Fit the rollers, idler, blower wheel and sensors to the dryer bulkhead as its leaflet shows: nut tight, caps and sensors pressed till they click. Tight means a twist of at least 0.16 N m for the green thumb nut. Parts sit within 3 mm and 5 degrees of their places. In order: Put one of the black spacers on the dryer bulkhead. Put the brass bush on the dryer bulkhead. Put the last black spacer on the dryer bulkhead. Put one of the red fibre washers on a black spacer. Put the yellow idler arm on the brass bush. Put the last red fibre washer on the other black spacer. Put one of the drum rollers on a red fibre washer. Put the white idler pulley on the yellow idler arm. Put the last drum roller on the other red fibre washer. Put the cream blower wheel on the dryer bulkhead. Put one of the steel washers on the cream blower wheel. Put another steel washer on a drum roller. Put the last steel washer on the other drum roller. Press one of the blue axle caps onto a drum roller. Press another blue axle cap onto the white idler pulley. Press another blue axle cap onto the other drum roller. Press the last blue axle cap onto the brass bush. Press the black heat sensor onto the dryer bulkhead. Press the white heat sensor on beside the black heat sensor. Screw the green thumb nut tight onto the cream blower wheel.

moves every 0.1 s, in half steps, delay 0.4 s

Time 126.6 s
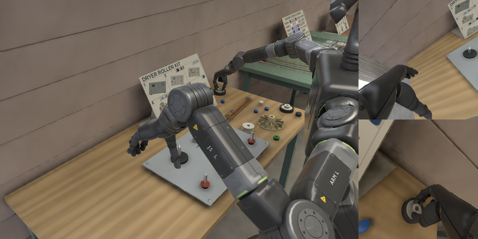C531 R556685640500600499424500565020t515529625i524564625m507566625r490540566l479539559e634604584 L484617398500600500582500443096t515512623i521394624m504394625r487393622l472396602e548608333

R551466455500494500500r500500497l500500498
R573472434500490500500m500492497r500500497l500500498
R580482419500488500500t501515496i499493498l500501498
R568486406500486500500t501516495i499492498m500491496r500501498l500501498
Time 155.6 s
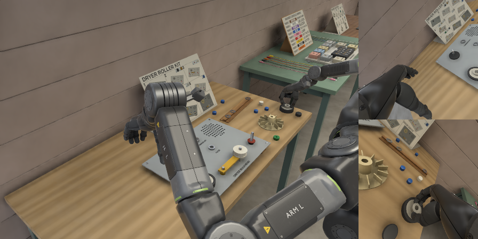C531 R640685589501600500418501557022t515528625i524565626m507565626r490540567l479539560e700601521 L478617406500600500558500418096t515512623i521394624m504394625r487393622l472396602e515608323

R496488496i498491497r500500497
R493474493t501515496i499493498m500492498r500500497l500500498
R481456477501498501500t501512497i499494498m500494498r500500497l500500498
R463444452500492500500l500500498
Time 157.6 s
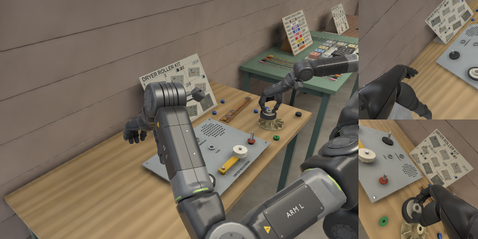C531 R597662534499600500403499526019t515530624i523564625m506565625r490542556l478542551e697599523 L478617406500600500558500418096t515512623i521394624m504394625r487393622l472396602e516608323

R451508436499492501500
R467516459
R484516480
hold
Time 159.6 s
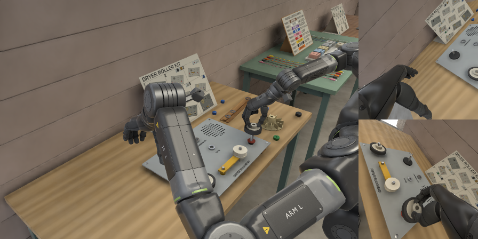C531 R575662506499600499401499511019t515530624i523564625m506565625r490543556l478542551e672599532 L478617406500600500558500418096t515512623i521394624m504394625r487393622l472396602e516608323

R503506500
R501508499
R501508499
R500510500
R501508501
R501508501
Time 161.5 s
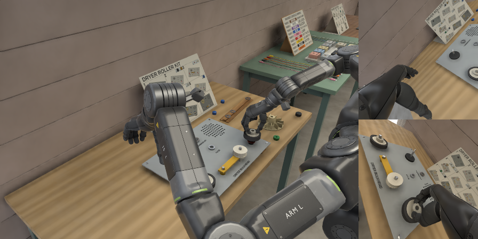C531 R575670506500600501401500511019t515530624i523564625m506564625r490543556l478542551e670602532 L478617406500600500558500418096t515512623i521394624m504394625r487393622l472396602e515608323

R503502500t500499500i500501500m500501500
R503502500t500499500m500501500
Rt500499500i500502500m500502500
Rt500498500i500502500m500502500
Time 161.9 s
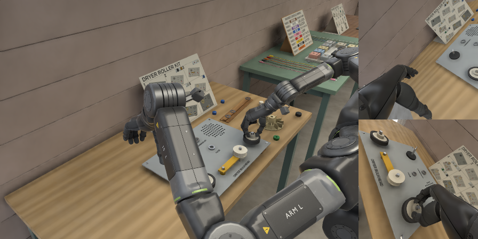C531 R575675506500600501401500511019t515529624i523564625m506565625r490543556l478542551e669605532 L478617406500600500558500418096t515512623i521394624m504394625r487393622l472396602e515608323

Rt500494500i500506500m500506500r500499501l500499501
Rt500493500i500506500m500506500r500497503
Rt500495500i500505500r500498506l501498505
Rr500499504l501499504
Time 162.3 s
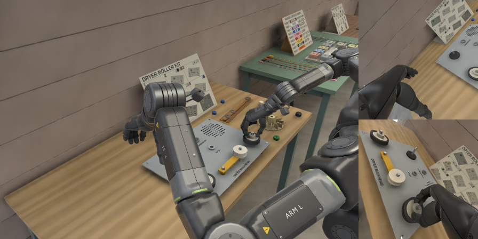C531 R575675506500600501401500511024t515527625i524566625m506567625r490543556l478542551e669605532 L478617406500600500558500418096t515512623i521394624m504394625r487393622l472396602e515608323

R501490501t500497500i500503500m500502500r500500503
R504478504r500501504l501499503
R512464516500502500500t500498500
R527454535500506500500r500501503
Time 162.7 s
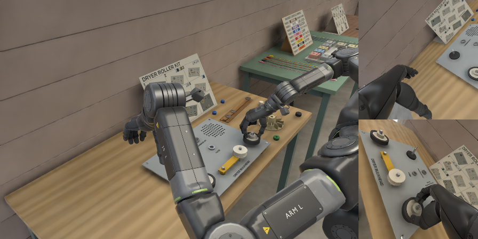C531 R575675506500600501401500511036t515521624i524572625m506573625r490540560l478540554e669605532 L478617406500600500558500418096t515512623i521394624m504394625r487393622l472396602e515608323

R544454558500510500500r500500502l500500502
R559468577500514500500
R565486587497516500500
R565500590497518500500
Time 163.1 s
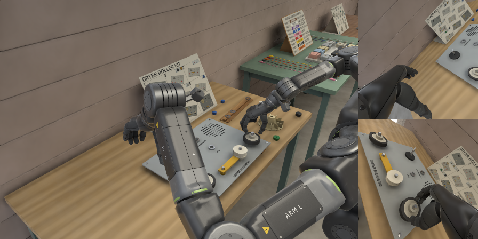C531 R576671508500600501401500512040t515519624i524575625m507575625r490541564l479539558e671603532 L478617406500600500558500418096t515512623i521394624m504394625r487393622l472396602e515608323

R565508590500518500500
R565512590500518500500
R567516588500518500500
R564518585500518500500
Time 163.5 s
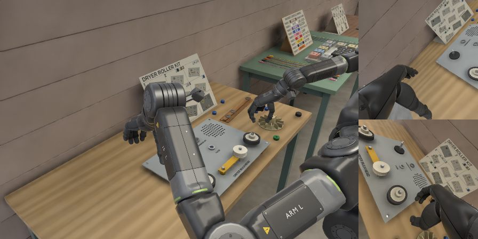C531 R585666521500600501402500520041t515519624i524575625m506575625r490541566l479539559e685600528 L478617406500600500558500418096t515512623i521394624m504394625r487393622l472396602e516608323

R558520580499516499500
R550520571500512500500
R538520552500506500500
R526520533
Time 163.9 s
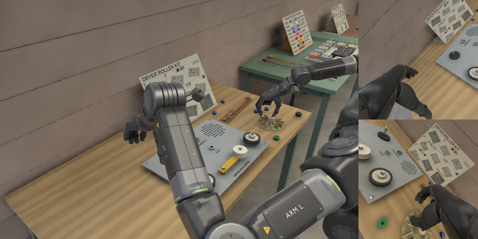C531 R599669540500600500405500533041t515519624i524575625m506575625r490541566l479539559e696600523 L478617406500600500558500418096t515512623i521394624m504394625r487393622l472396602e516608323

R514514517
hold
hold
hold
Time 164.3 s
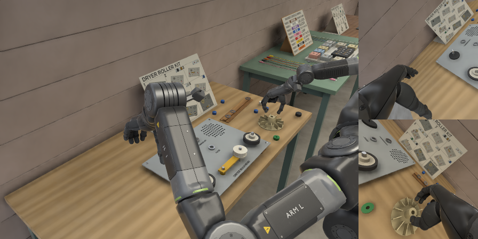C531 R608673553500600500408500539041t515519624i524575625m506575625r490541566l479539559e701600520 L478617406500600500558500418096t515512623i521394624m504394625r487393622l472396602e516608323

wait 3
R497498500
hold
hold
R499500499
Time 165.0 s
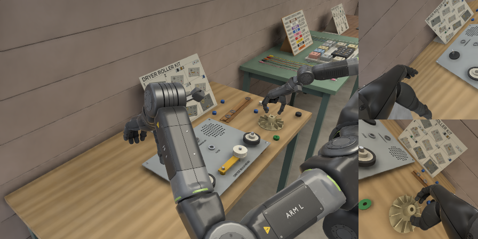C531 R609674554500600500408500539041t515519624i524575625m506575625r490541566l479539559e701600520 L478617406500600500558500418096t515512623i521394624m504394625r487393622l472396602e515608323

hold
hold
R501508499
R501516499
R503528500
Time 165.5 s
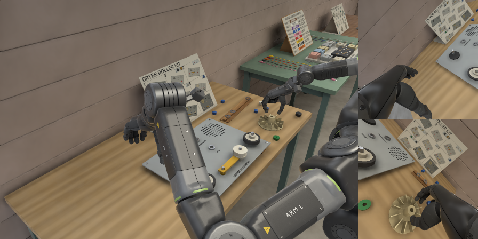C531 R609674554500600500408500539041t515519624i524575625m506575625r490541566l479539559e701601520 L478617406500600500558500418096t515512623i521394624m504394625r487393622l472396602e515608323

R500534500t500503500i500497500m500497500
R500532500t500505500i500495500m500495500
R501524499t500505500m500495500e491498508
R503512500t500505500i500495500m500495500
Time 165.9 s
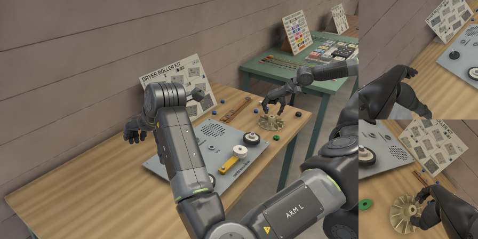C531 R609676554500600500408500539041t515519624i524575625m506575625r490541566l479539559e701601521 L478617406500600500558500418096t515512623i521394624m504394625r487393622l472396602e515608323

Rt500504500i500495500m500495500
Rt500504500i500495500m500495500
Rt500505500i500495500m500495500
Rt500500499i500499500m500497500
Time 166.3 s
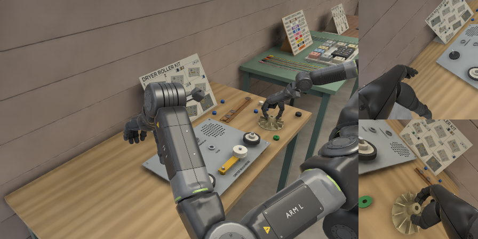C531 R609682554500600500408500539032t515523624i524571625m506570625r490541566l479539559e699602522 L478617406500600500558500418096t515512623i521394624m504394625r487393622l472396602e515608323

Rt501507498i499497499m500497498
Rt501513496i499494498m500495497r500500497l500500498
Rt502519495i499492498m499493497l501500497
Rr500500497
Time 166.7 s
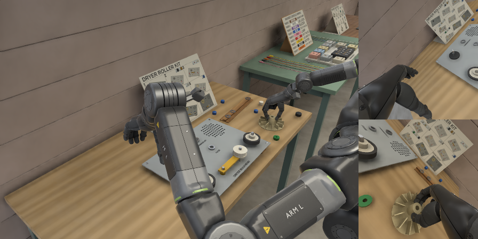C531 R609683554500600500408500539024t515526625i524566626m506565626r490541566l479539559e698601522 L478617406500600500558500418096t515512623i521394624m504394625r487393622l472396602e515608323

R497488500i499492498r500500497l501501497
R494474497m500493497
R481454488t501515496i498491497r500500497l500500498
R463436475r500500497l500500498
R439430461
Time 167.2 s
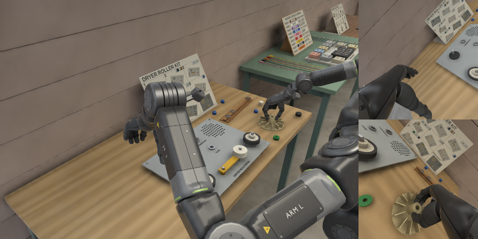C531 R610683554500600500408500539021t515528624i524565625m506564625r490541563l479539557e699601522 L478617406500600500558500418096t515512623i521394624m504394625r487393622l472396602e515608323

R418438448r500501497l500501498
R406454441
R400466438500502500500
R399474436r500501499l500501499e410490536
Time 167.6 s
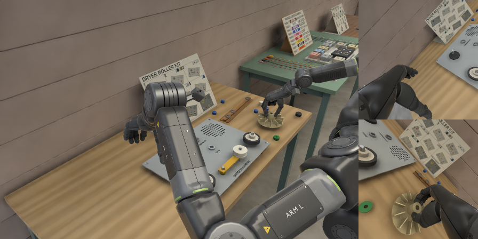C531 R607677553500600500408500539021t515528624i524565625m506564625r490541560l479539554e699600522 L478617406500600500558500418096t515512623i521394624m504394625r487393622l472396602e515608323

R399478433
R399480433
R399482433
R399480433
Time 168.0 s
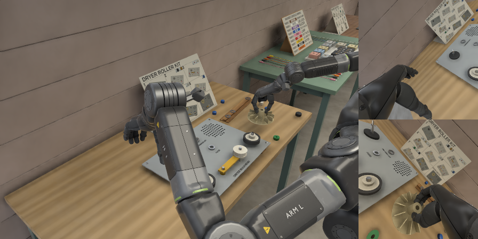C531 R589666541500600500408500539021t515528624i523565625m506564625r490541557l479540552e688600527 L478617406500600500558500418096t515512623i521394624m504394625r487393622l472396602e515608323

R399480433e382492506
R401480436e383490498
R400480435e384490491
R401480436e385494482
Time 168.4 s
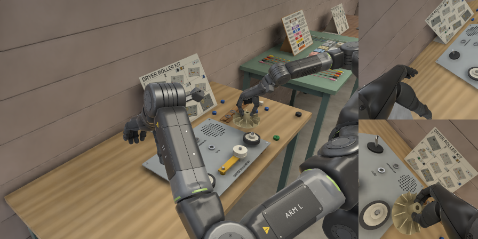C531 R570662528500600500408500540021t515528624i523565625m506564625r490542557l478541551e668598532 L478617406500600500558500418096t515512623i521394624m504394625r487393622l472396602e515608323

R401482436e385496474
R403480435e389494467
R400478435e389492459
R402482433
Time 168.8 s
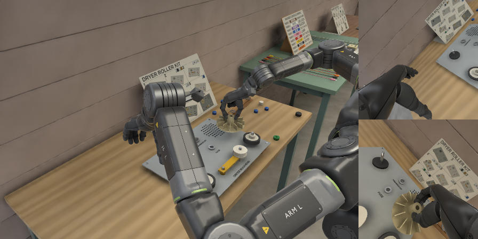C531 R550659516500600500408501540021t514528624i523565625m506564625r490542557l478541551e646597532 L478617406500600500558500418096t515512623i521394624m504394625r487393622l472396602e515608323

R400480435
R403482435
R404486436e403502429
R408492441e414502427
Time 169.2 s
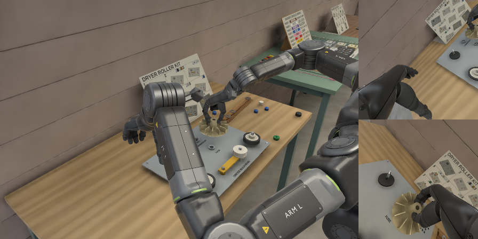C531 R532656505501600500408501540021t514528624i523565625m506564625r490542557l478541551e624596526 L478617406500600500558500418096t515512623i521394624m504394625r487393622l472396602e516608323

R420498447e423508427
R439506459e442510439
R463518475
R482516490
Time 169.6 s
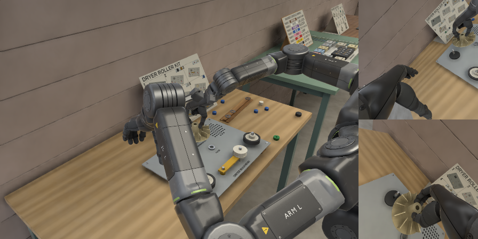C531 R510653490501600500408501540021t514528624i523565625m506564625r490542557l478541551e605596514 L478617406500600500558500418096t515512623i521394624m504394625r487393622l472396602e515608323

hold
hold
R504498502501500501500t502516495m500494498r499501499l500501500
hold
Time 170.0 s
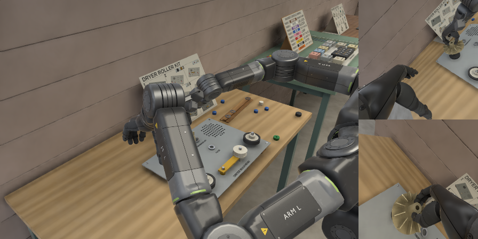C531 R498654482501600500408501540021t514528624i523565625m506564625r490542557l478541551e593598503 L478617406500600500558500418096t515512623i521394624m504394625r487393622l472396602e515608323

hold
hold
hold
R506496500
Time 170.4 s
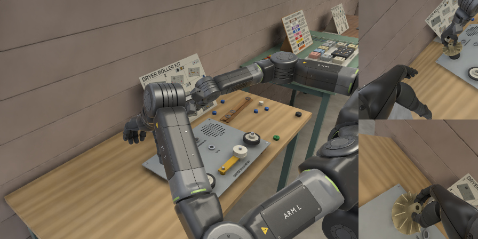C531 R496656481500600500408500540021t514528624i523565625m506564625r490542556l478541551e592599502 L478617406500600500558500418096t515512623i521394624m504394625r487393622l472396602e515608323

R507496502
hold
hold
hold
hold
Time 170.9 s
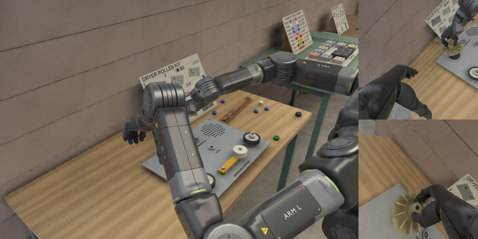C531 R496656481500600500408500540021t515528624i523565625m506564625r490543556l478542551e592599502 L478617406500600500558500418096t515512623i521394624m504394625r487393622l472396602e515608323

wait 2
R504496499
R506496495
R507498493
R507504496
R506508500
R503510500
